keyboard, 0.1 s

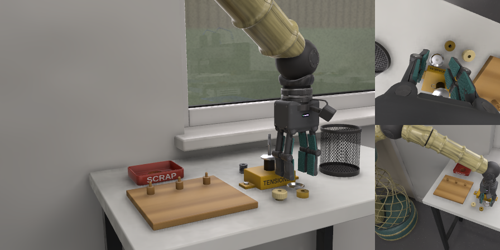R 226 243 780, 1 100 -1, -92 1 -40, 48. Base. Camera 1222, -1 18 98, 100 4 0

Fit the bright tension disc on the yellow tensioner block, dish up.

> d1 f1 s1
